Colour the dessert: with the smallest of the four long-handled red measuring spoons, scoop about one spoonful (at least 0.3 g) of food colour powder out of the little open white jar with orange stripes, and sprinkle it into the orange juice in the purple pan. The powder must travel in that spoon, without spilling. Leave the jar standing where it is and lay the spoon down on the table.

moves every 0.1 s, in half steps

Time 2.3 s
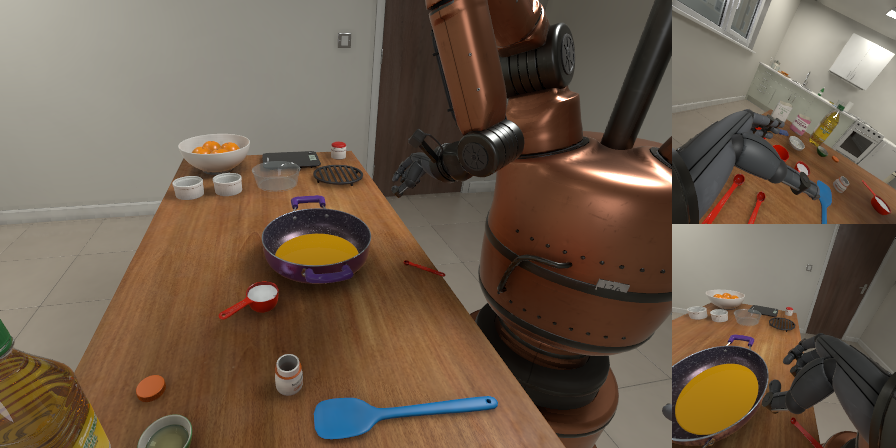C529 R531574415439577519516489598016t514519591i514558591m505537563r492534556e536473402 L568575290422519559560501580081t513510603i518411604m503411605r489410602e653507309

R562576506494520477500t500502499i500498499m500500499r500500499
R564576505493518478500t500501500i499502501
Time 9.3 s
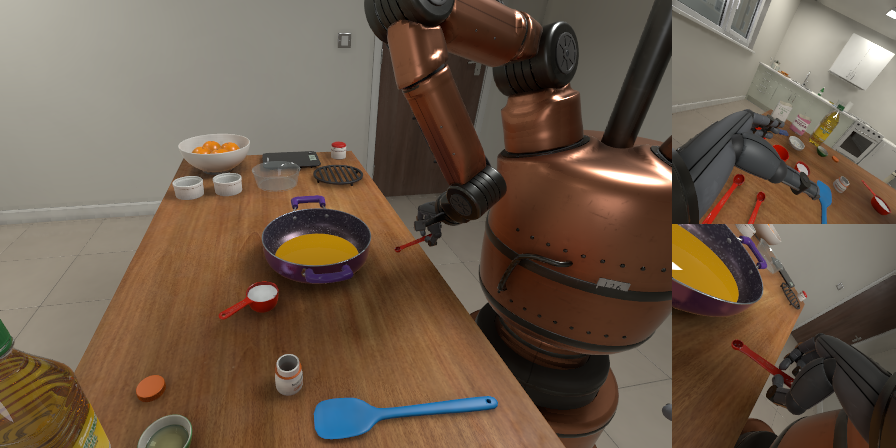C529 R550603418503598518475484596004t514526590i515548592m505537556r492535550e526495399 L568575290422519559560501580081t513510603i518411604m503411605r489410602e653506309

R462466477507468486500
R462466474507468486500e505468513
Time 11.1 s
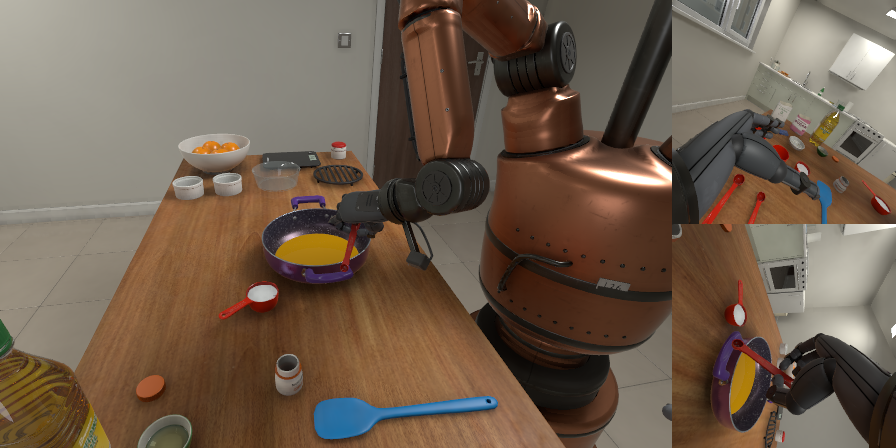C529 R508581385493579561403482513004t514526590i515548592m505537556r492535550e532483397 L568575290422519559560501580081t513510603i518411604m503411605r489410602e653506309

R459494453517468500500
R460494449518468498500
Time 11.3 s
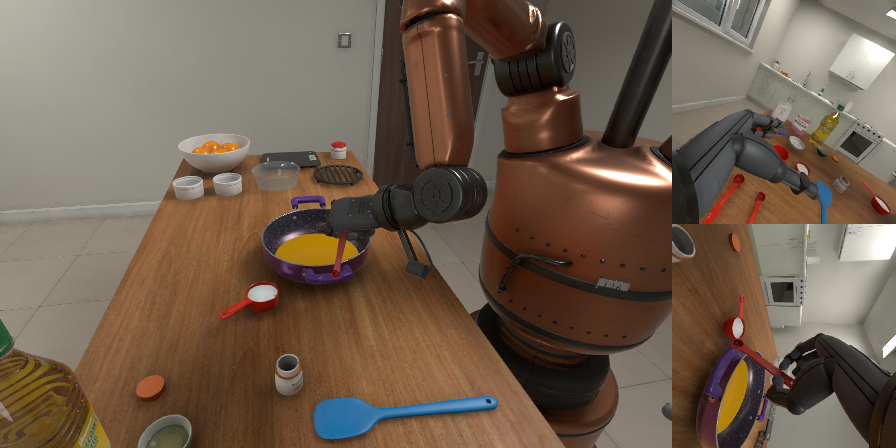C529 R503580380486575565402482500004t514526590i515548592m505537556r492535550e533485394 L568575290422519559560501580081t513510603i518411604m503411605r489410602e653506309

R459494450517468497500
R461496451516468498500
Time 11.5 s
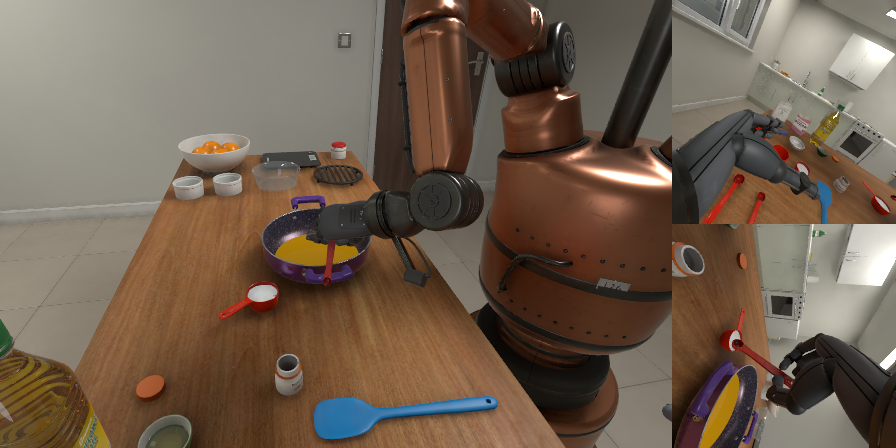C529 R499580375479571568402483488004t514526590i515548592m505537556r492535550e534486392 L568575289422519559560501580081t513510603i518411604m503411605r489410602e653506309

R461496451516468498500
R460496449516466498500
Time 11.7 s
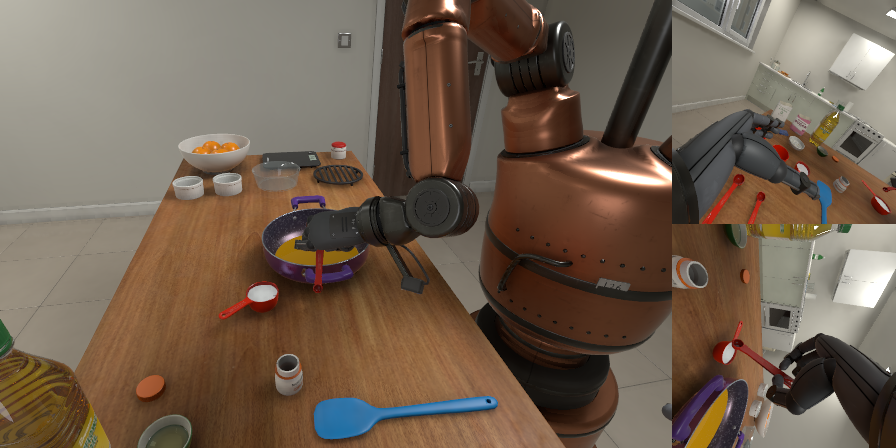C529 R494579369472567569404485475004t514526590i515548592m505537556r492535550e535488390 L568575290422519559560501580081t513510603i518411604m503411605r489410602e653506309

R461496447516466498500
R463498448516468498500i501496498
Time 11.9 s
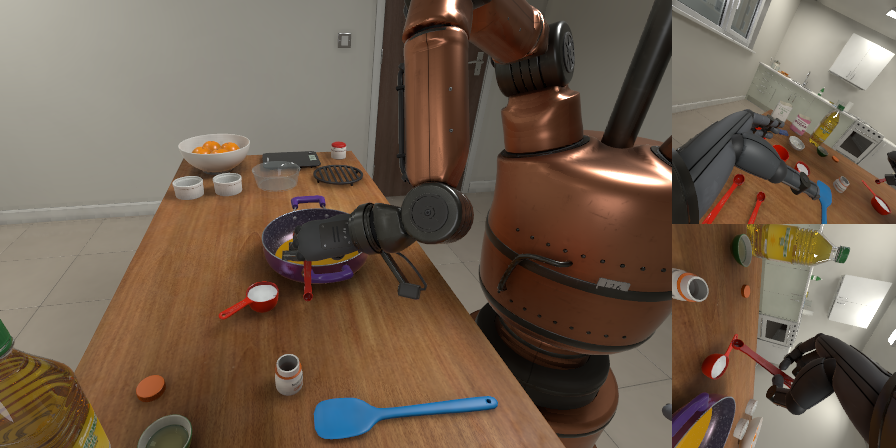C529 R490579363464563569408488462004t514526590i515548592m505537556r492535550e536489388 L568575290422519559560501580081t513510603i518411604m503411605r489410602e653506309

R464498449516468498500
R472506456514470500500
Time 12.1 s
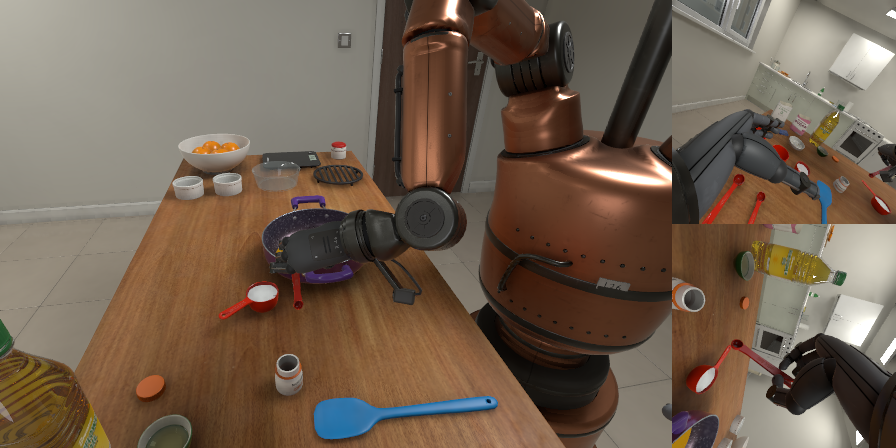C529 R486579358456559568413491451004t514526590i516548592m505537556r492535550e536491387 L568575290422519559560501580081t513510603i518411604m503411605r489410602e653506309

R479514467512474503500
R487522477511476505500
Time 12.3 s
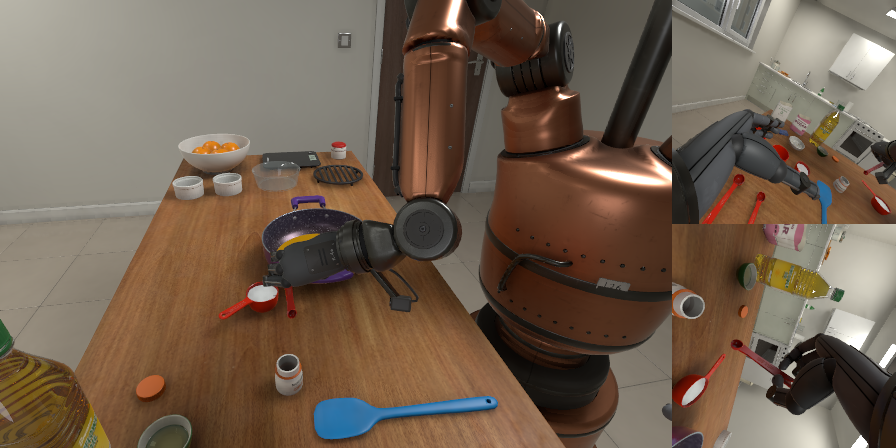C529 R483581355449555566418493443004t514526591i516548592m505537556r492535550e537493385 L568575290422519559560501580081t513510603i518411604m503411605r489410602e653506309

R492526480510476507500
R494530481507476507500
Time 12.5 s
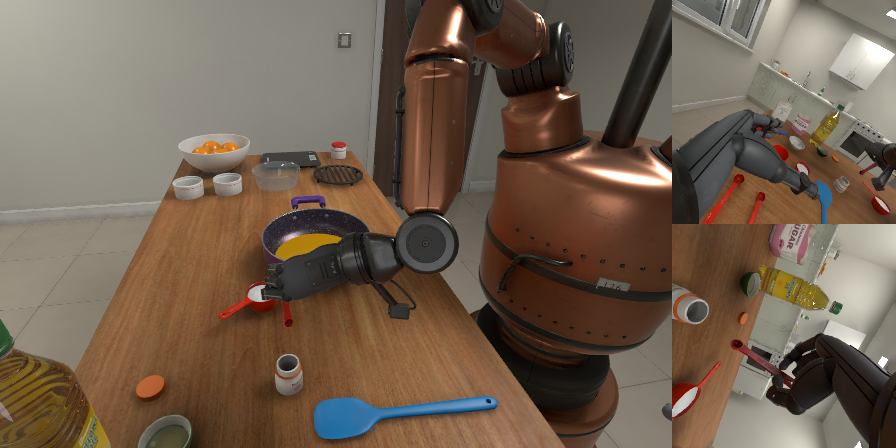C529 R482584352442551563424493436004t514526591i516548592m505537556r492535550e537496383 L568575290422519559560501580081t513510603i518411604m503411605r489410602e653506309

R494530481507478507500
R495530482509478508500e498532492
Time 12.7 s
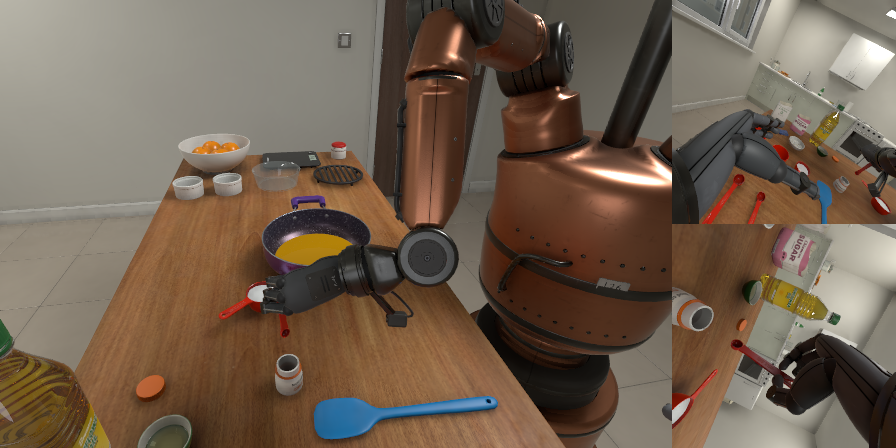C529 R481587350436547560429493430004t514526591i516548592m505537556r492535550e537499382 L568575290422519559560501580081t513510603i518411604m503411605r489410602e653506309

R494530484509478508500
R494532484508478506500
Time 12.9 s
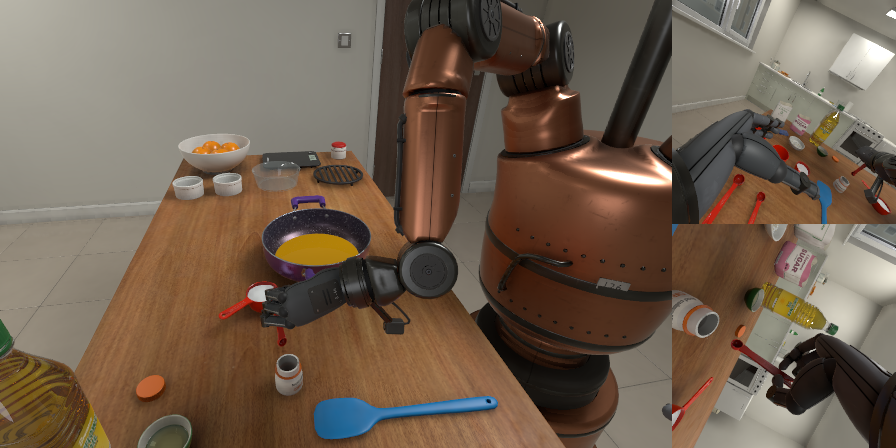C529 R480590348429544556436493424004t514526591i516548592m505537556r492535550e537503381 L568575290422519559560501580081t513510603i518411604m503411605r489410602e653506309

R496530485508478506500
R498522489507482504500
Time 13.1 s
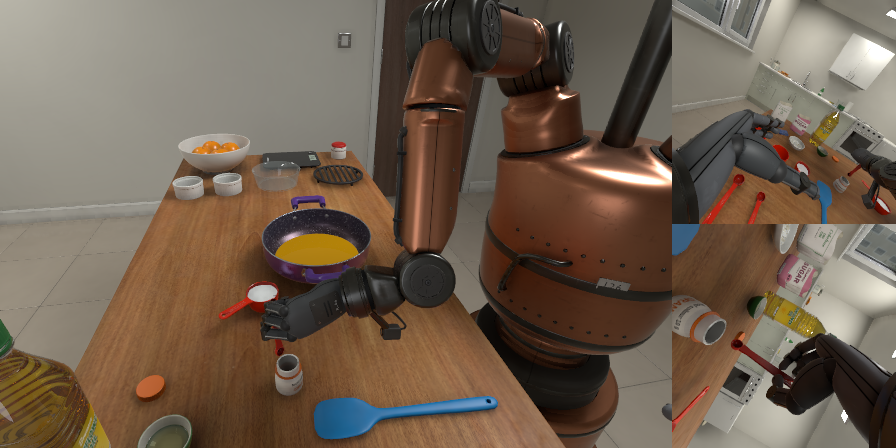C529 R480593346424540552442495419004t514526591i516548592m505537556r492535550e538506380 L568575290422519559560501580081t513510603i518411604m503411605r489410602e653506309

R498516492504488505500
R498508496501494503500
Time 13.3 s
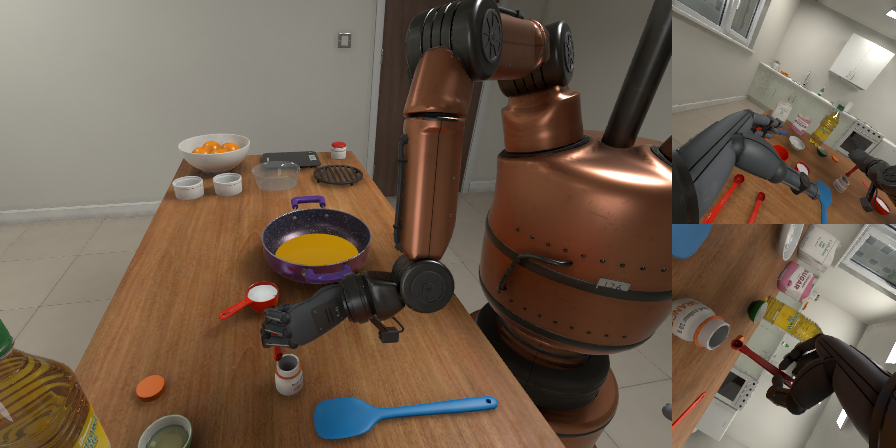C529 R480595346422539549445495417004t514526591i516548592m505537556r492535550e538508379 L568575290422519559560501580081t513510603i518411604m503411605r489410602e653506309

R498502499500498500500
hold
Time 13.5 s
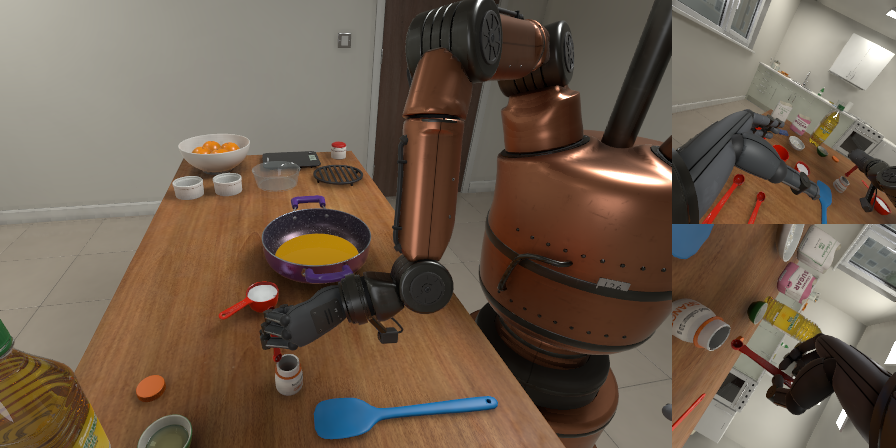C529 R479595345422539549445495416004t514526591i516548592m505537556r492535550e538508379 L568575290422519559560501580081t513510603i518411604m503411605r489410602e653506309

hold
R508500503499498497500
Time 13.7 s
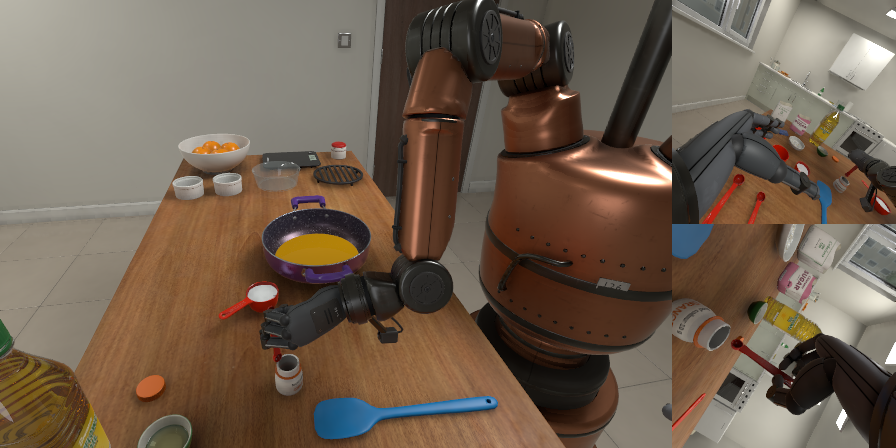C529 R480595345422539549445495416004t514526591i516548592m505537556r492535550e538508379 L568575290422519559560501580081t513510603i518411604m503411605r489410602e653506309

R514502505501496496500
R515506506501494496500
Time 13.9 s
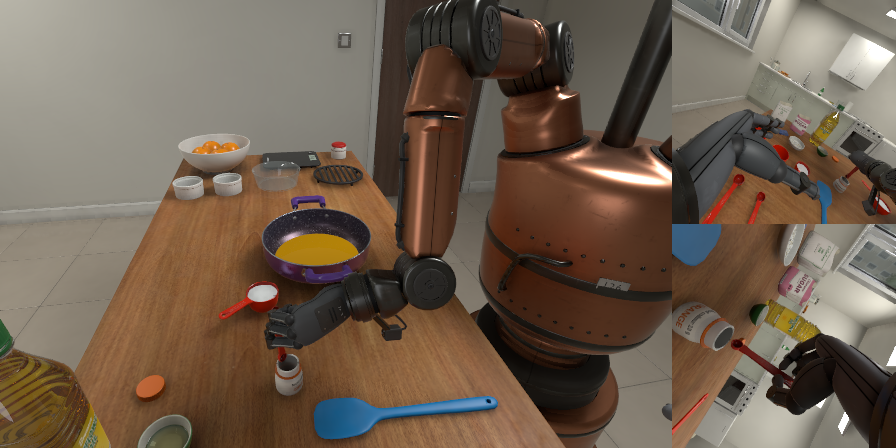C529 R481595346422540547447496415004t514526591i516548592m505537556r492535550e538507380 L568575290422519559560501580081t513510603i518411604m503411605r489410602e653506309

R515510506501494496500
R512522503502496501500
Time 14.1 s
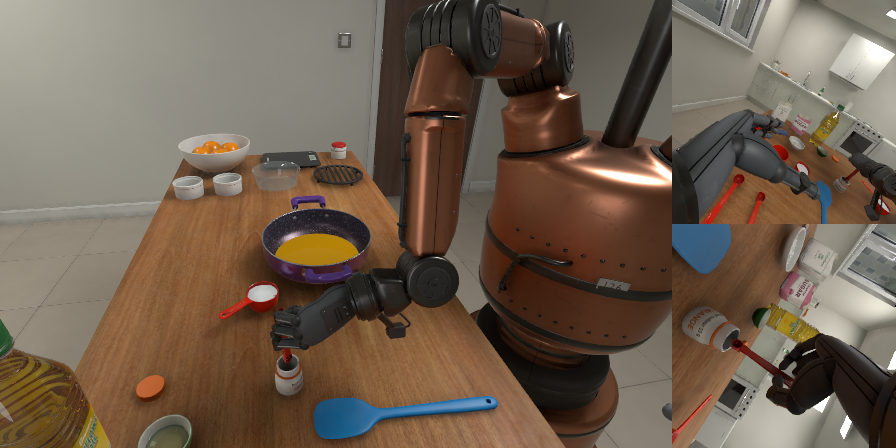C529 R483597346421541546449497414004t514526591i516548592m505537556r492535550e538507380 L568574290422519559560501580081t513510603i518411604m503411605r489410602e653506309

R507532500502500508500
R503536499502500511500
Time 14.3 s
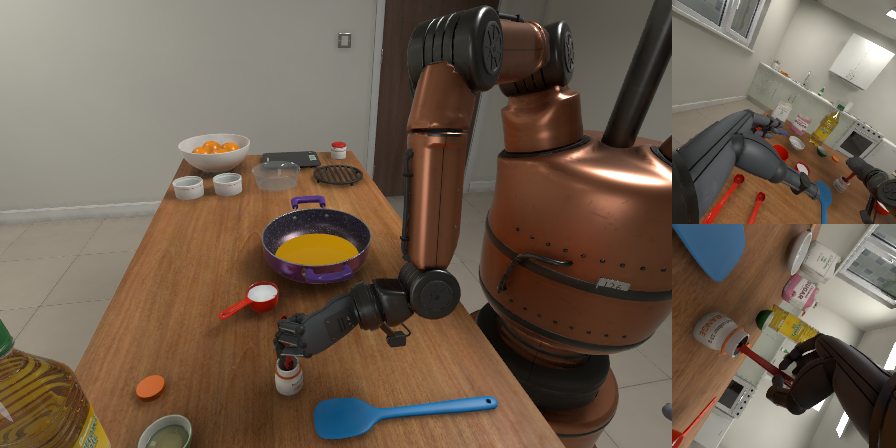C529 R483601346420538546449496414004t514526591i516548592m505537556r492535550e538511378 L568575290422519559560501580081t513510603i518411604m503411605r489410602e653506309

R502532501502500508500
R498528503498500506500
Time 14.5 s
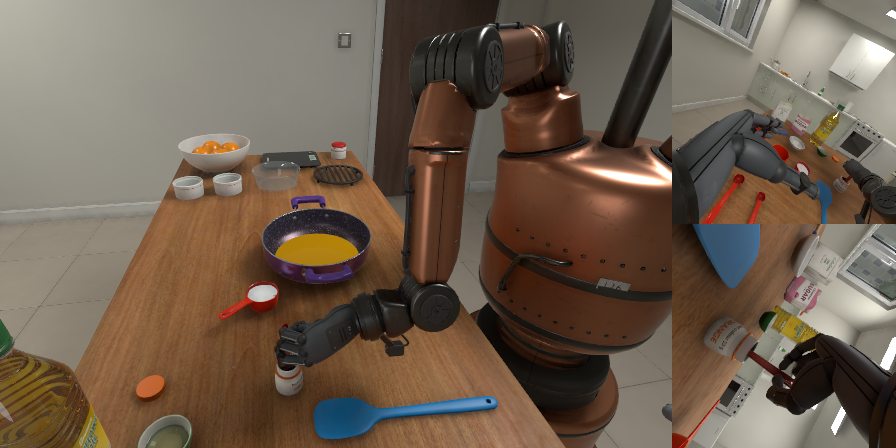C529 R483604346419536546449495414004t514526591i516548592m505537556r492535550e539516377 L568575289422519559560501580081t513510603i518411604m503411605r489410602e653506309

R496522507497500505500
R497518505
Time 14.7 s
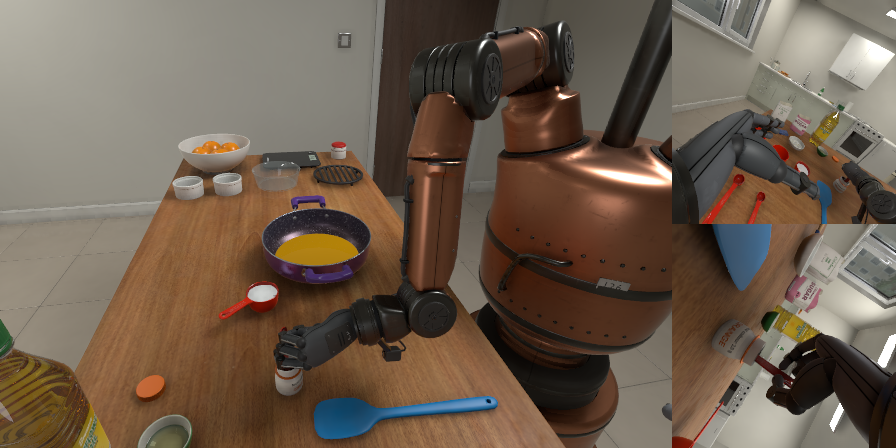C529 R483606347418535546449493414004t514526591i516548592m505537556r492535550e540519377 L568575290422519559560501580081t513510603i518411604m503411605r489410602e653506309

R500516500
R498508499497500498500
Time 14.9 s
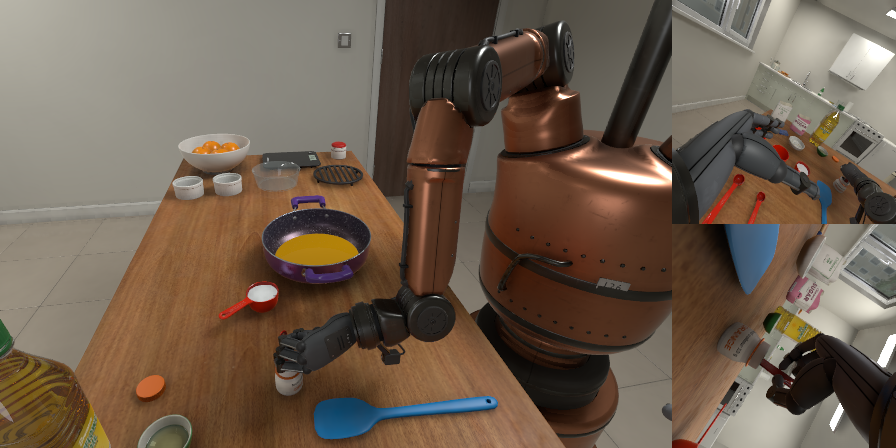C529 R483608347418535546449493414004t514526591i516548592m505537556r492535550e540521377 L568575290422519559560501580081t513510603i518411604m503411605r489410602e653506309

R500504500495500494500
R499500502493500493500
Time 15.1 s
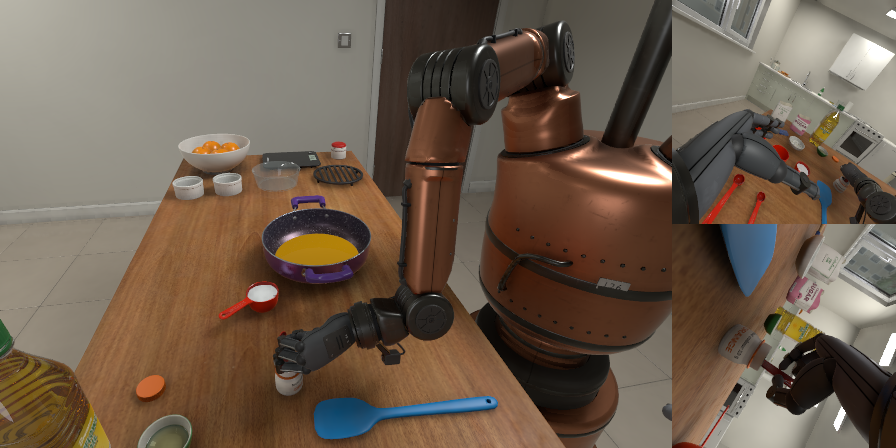C529 R483608347419538545449492414004t514526591i516548592m505537556r492535550e539520377 L568575290422519559560501580081t513510603i518411604m503411605r489410602e653506309

R499500502493498493500
R499500502494498491500
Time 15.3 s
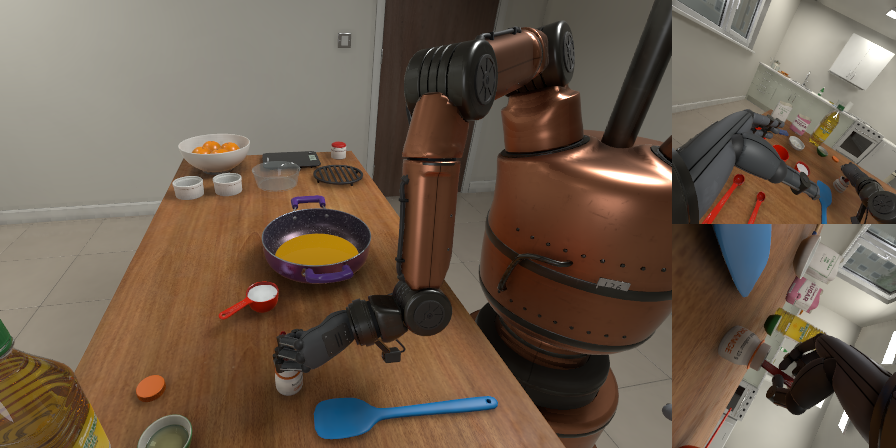C529 R482608347420542543449491414004t514526591i516548592m505537556r492535550e538519378 L568575290422519559560501580081t513510603i518411604m503411605r489410602e653506309

R499500502494500491500
R499500502493500493500
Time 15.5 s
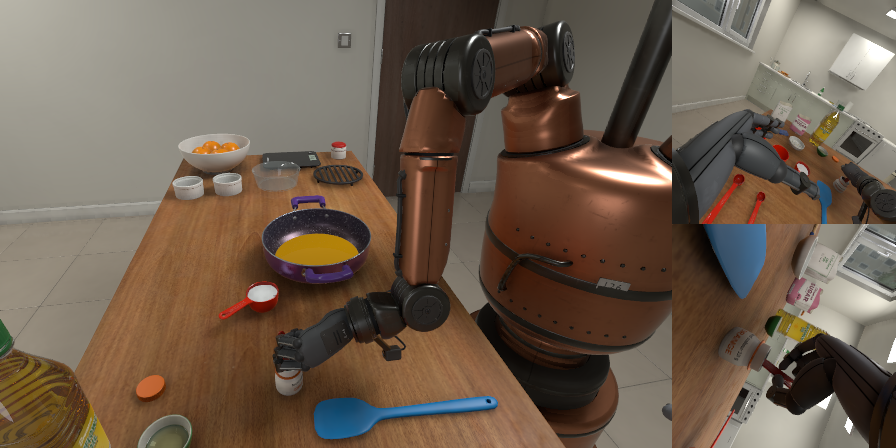C529 R482609347421545542449491415004t514526591i516548592m505537556r492535550e537518379 L568575290422519559560501580081t513510603i518411604m503411605r489410602e653506309

R497498501493500493500
R499498502493500493500
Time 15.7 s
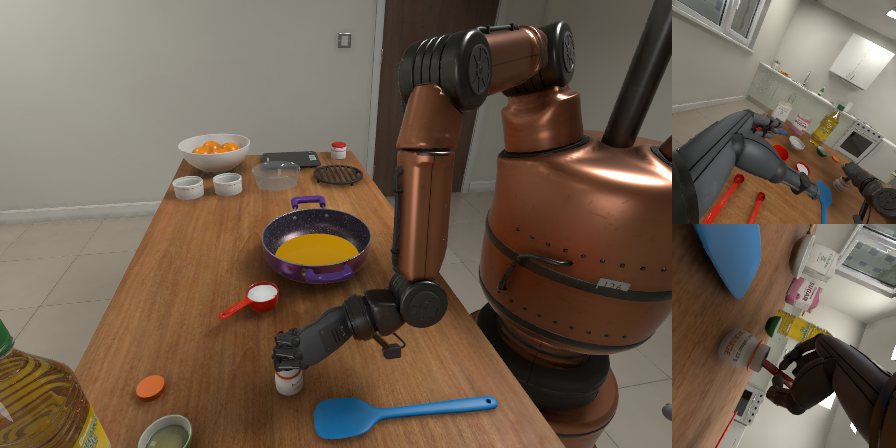C529 R482609347423548541449490415004t514526591i516548592m505537556r492535550e537517380 L568575290422519559560501580081t513510603i518411604m503411605r489410602e653506309

R499500502494498491500
R499500502494498491500
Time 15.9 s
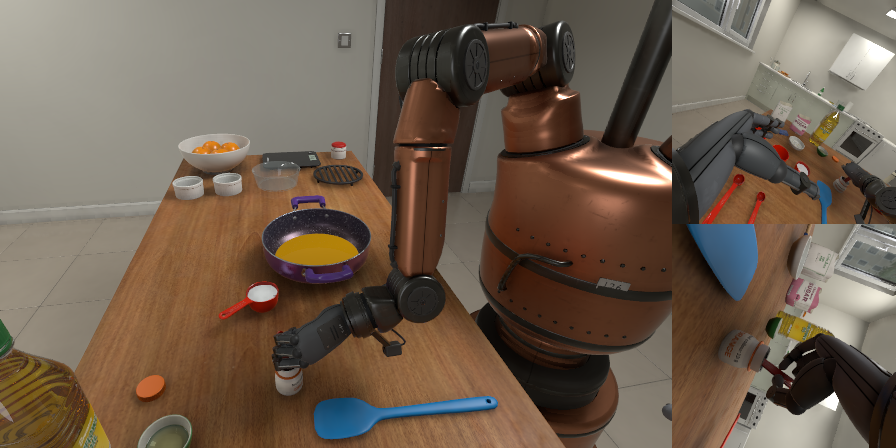C529 R482609347424552539449490415004t514526591i516548592m505537556r492535550e536516381 L568575290422519559560501580081t513510603i518411604m503411605r489410602e653506309

R499498502493500493500
R499500502493500493500
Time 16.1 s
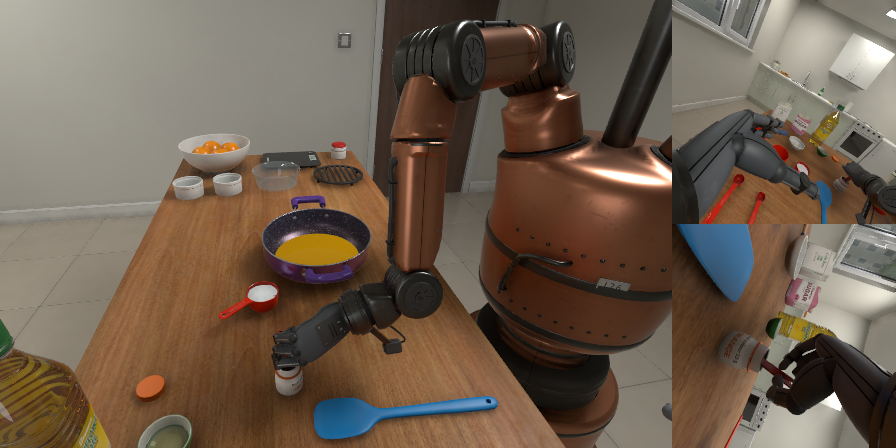C529 R482609347426555538449489415004t514526591i516548592m505537556r492535550e535514382 L568575290422519559560501580081t513510603i518411604m503411605r489410602e653506309

R499500502493500493500
R499498502493500493500
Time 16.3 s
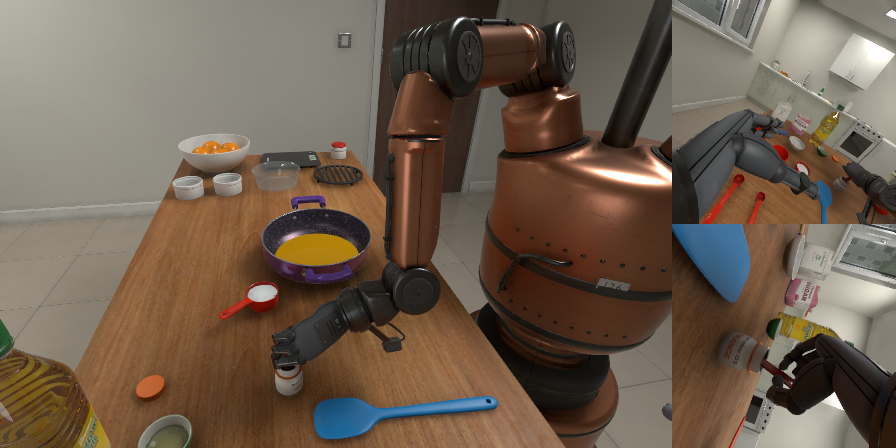C529 R482609347427558536448488415004t514526591i516548592m505537556r492535550e534514383 L568575290422519559560501580081t513510603i518411604m503411605r489410602e653506309

R499500502494498491500
R499500502494498491500
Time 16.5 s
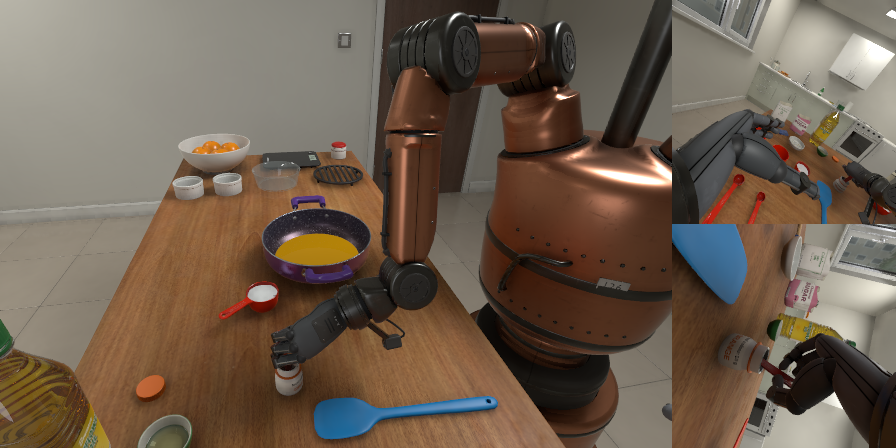C529 R482609347429561535449488415004t514526591i516548592m505537556r492535550e533513384 L568575290422519559560501580081t513510603i518411604m503411605r489410602e653506309

R499500502493500493500
R501498503495500494500
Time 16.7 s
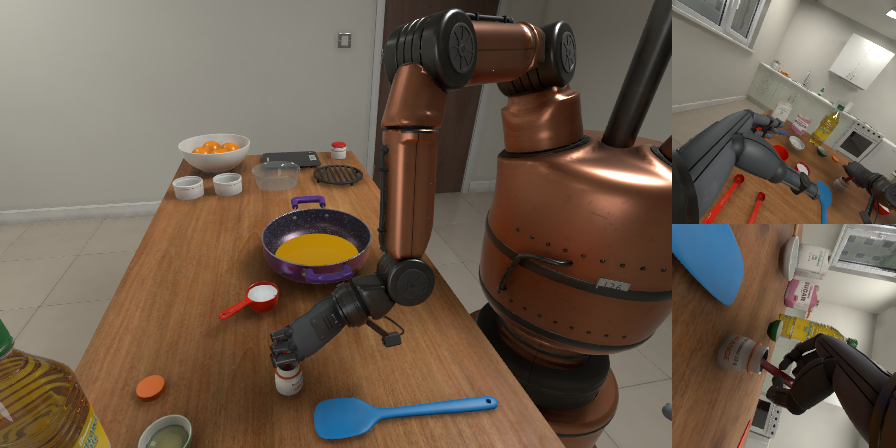C529 R482609347430564533448487415004t514526591i516548592m505537556r492535550e532512385 L568575290422519559560501580081t513510603i518411604m503411605r489410602e653506309

R502496501496500495500e488496514
R501494498499500494500e493490510
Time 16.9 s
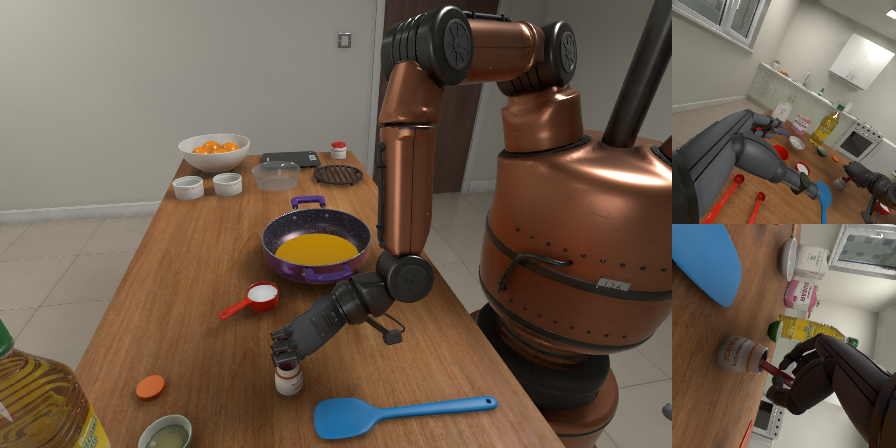C529 R482609347432565532448487416004t514526591i516548592m505537556r492535550e531511386 L568574290422519559560501580081t513510603i518411604m503411605r489410602e653506309

R500492500499500494500
R500492500499498494500
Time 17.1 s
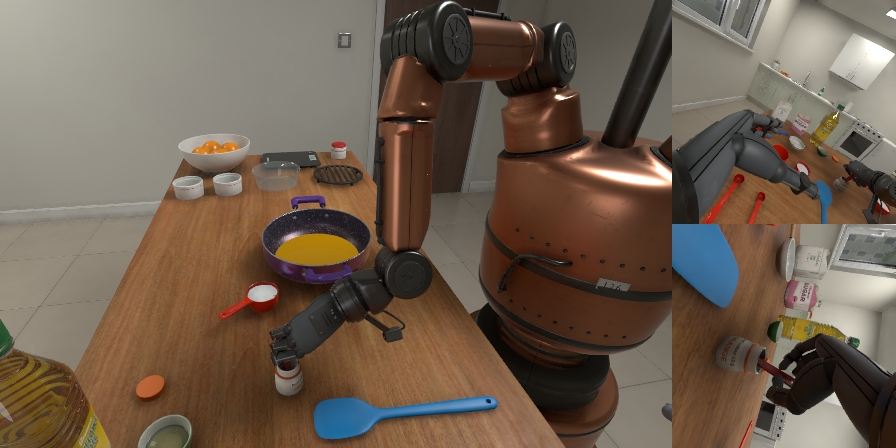C529 R482608347433567532448488416004t514526591i516548592m505537556r492535550e531510387 L568575290422519559560501580081t513510603i518411604m503411605r489410602e653507309

R496492502499500494500
R495492504499500494500
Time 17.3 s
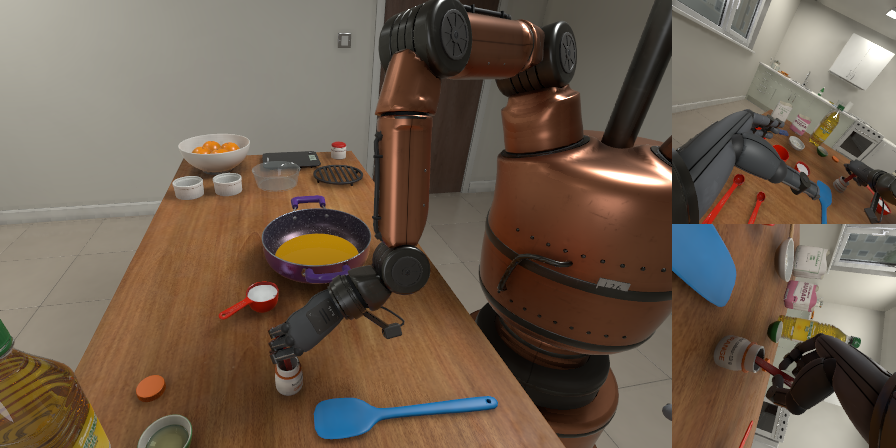C529 R482608348434568532448489416004t514526591i516548592m505537556r492535550e530508388 L568574290422519559560501580081t513510603i518411604m503411605r489410602e653506309

R492490504499500494500
R491488506502500494500
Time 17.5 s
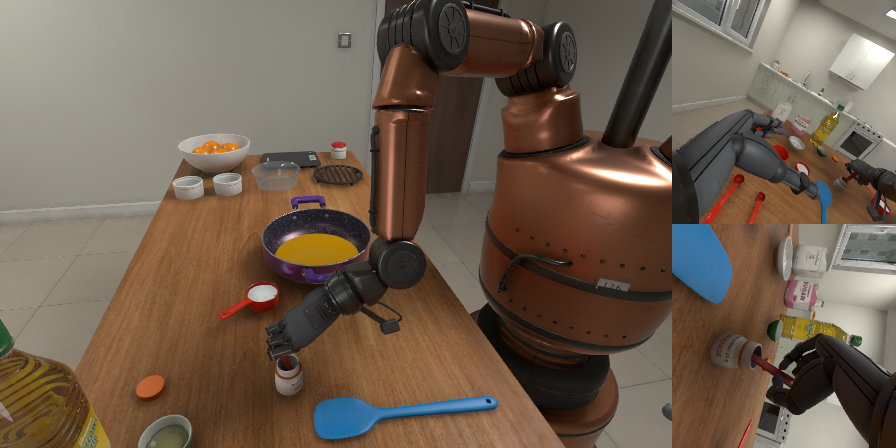C529 R481607348436570532447490416004t514526591i516548592m505537556r492535550e530507389 L568575290422519559560501580081t513510603i518411604m503411605r489410602e653506309

R490486508503500495500
R492488509500500493500
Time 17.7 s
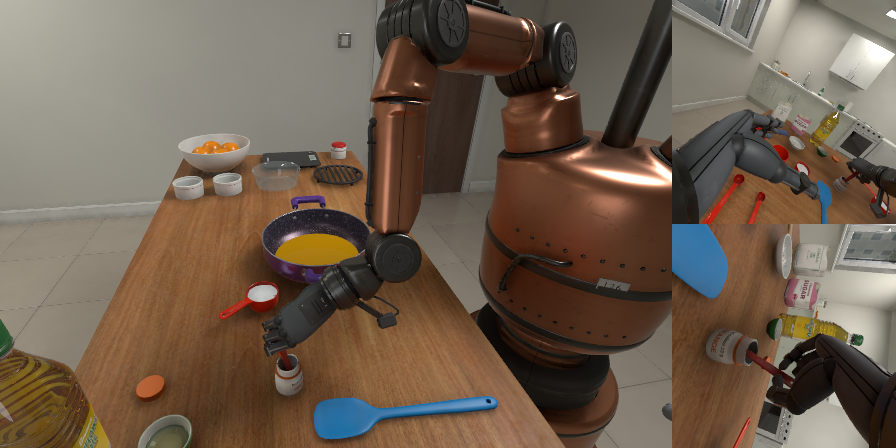C529 R480605349437571532447492415004t514526591i516548592m505537556r492535550e529505390 L568575290422519559560501580081t513510603i518411604m503411605r489410602e653506309

R492490509494500491500
R490490508487500487500
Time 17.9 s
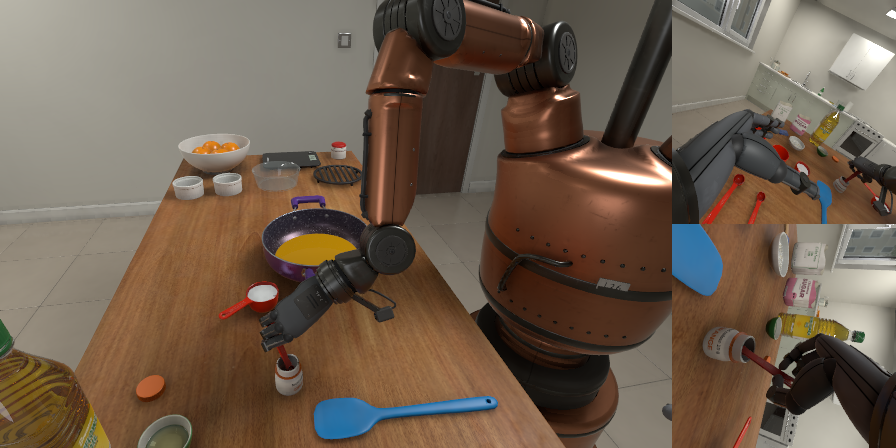C529 R479605350440574530447492416004t514526591i516548592m505537556r492535550e528503391 L568575289422519559560501580081t513510603i518411604m503411605r489410602e653506309

R489490509485500483500
R488488511484500482500
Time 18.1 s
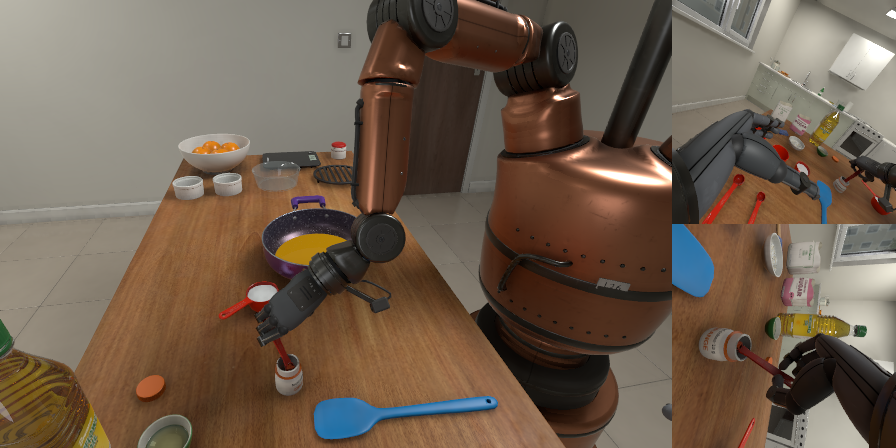C529 R478604351445580526446490416004t514526591i516548592m505537556r492535550e527501395 L568575290422519559560501580081t513510603i518411604m503411605r489410602e653506309

R488490511483500479500
R488490511483500479500
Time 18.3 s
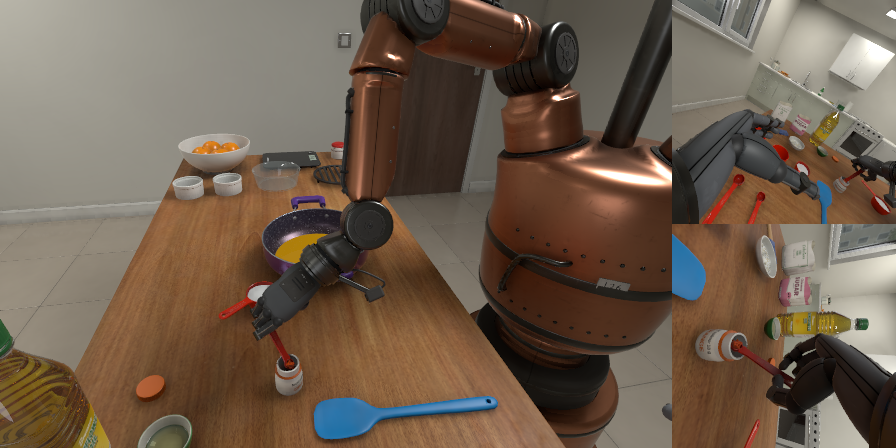C529 R477603351452585521445489417004t514526591i516548592m505537556r492535550e524499400 L568575290422519559560501580081t513510603i518411604m503411605r489410602e653506309

R488490511483500479500
R489490509484500482500
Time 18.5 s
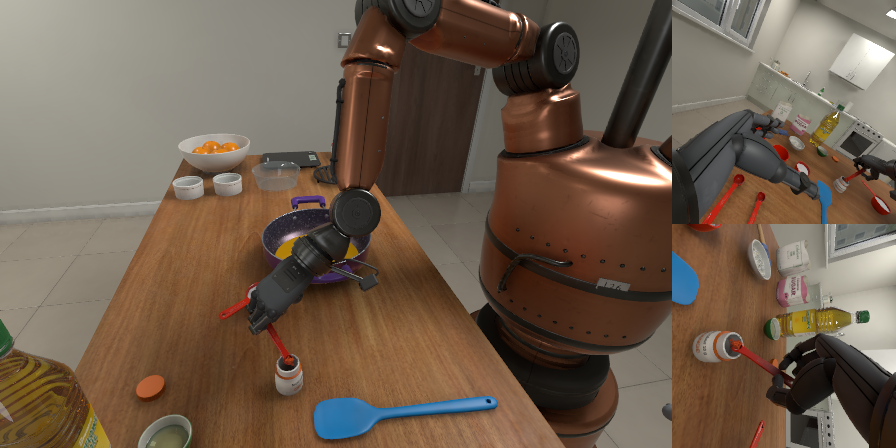C529 R476602352459590515444488418004t514526591i516548592m505537556r492535550e522498404 L568575290422519559560501580081t513510603i518411604m503411605r489410602e653506309

R490488508485500483500
R493490507488498485500
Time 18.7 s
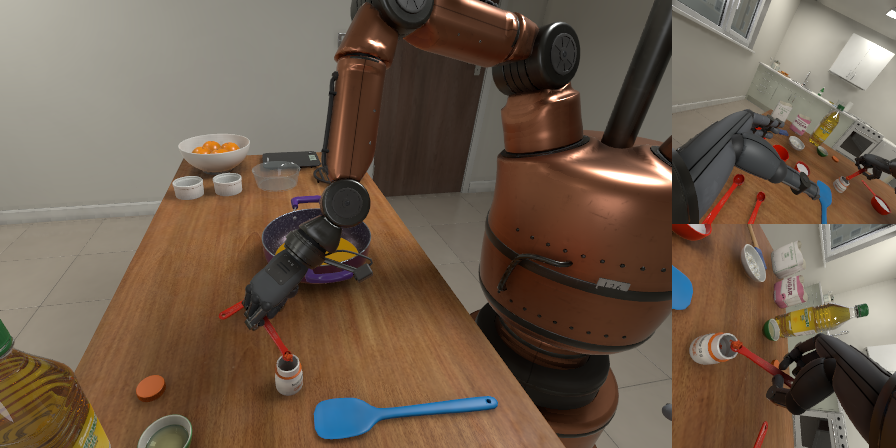C529 R475601353464593510444488418004t514526591i516548592m505537556r492535550e521497408 L568575290422519559560501580081t513510603i518411604m503411605r489410602e653506309

R494492505489498488500
R495496504491500492500
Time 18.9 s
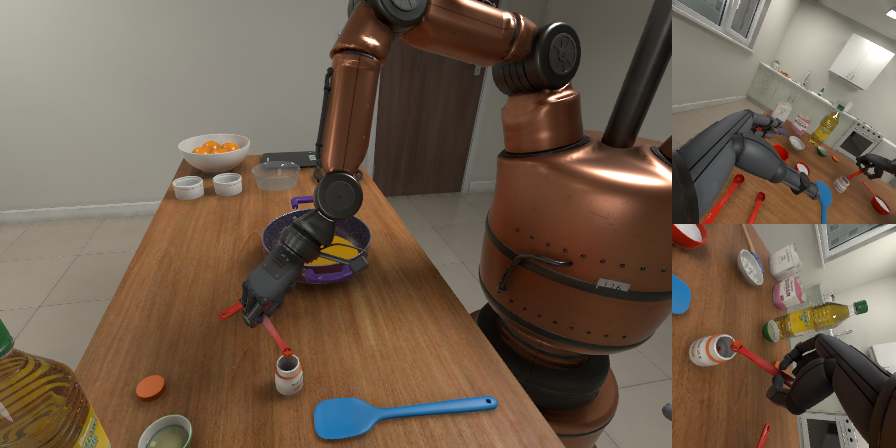C529 R475601353468595507444487418004t514526591i516548592m505537556r492535550e520497412 L568575290422519559560501580081t513510603i518411604m503411605r489410602e653506309

R495496504
R499496502497500498500
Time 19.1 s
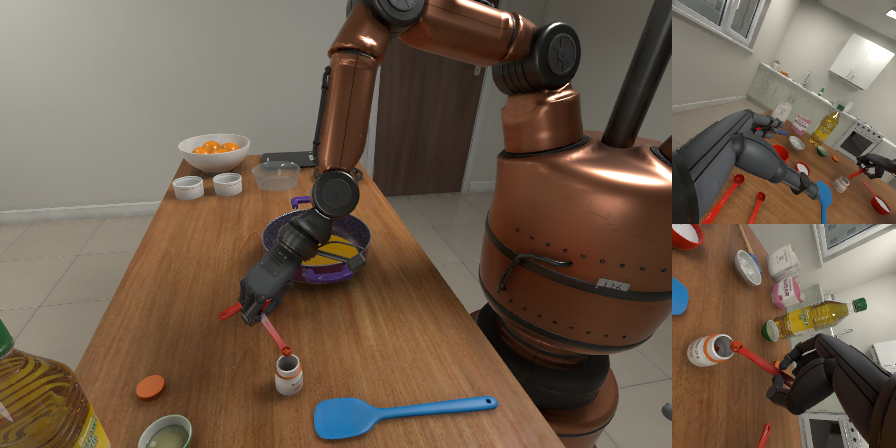C529 R474600354469595506443487419004t514526591i516548592m505537556r492535550e519497413 L568575290422519559560501580081t513510603i518411604m503411605r489410602e653506309

R500498500498500499500
hold
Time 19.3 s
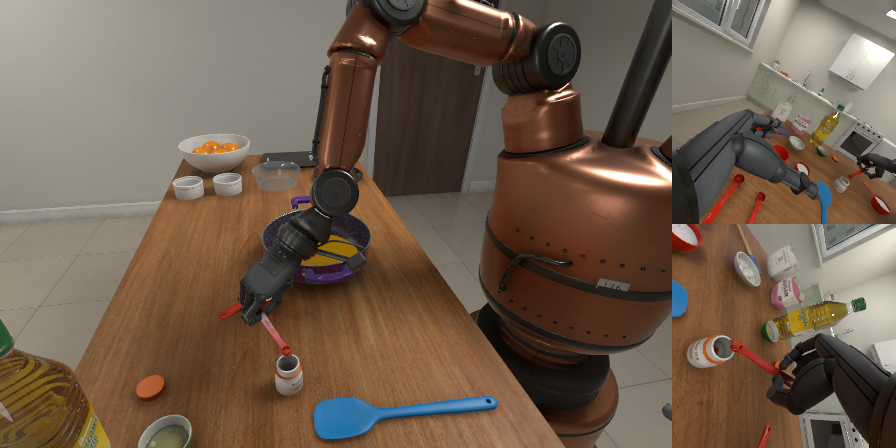C529 R474600354470595505443486419004t514526591i516548592m505537556r492535550e519497414 L568575290422519559560501580081t513510603i518411604m503411605r489410602e653506309

hold
hold
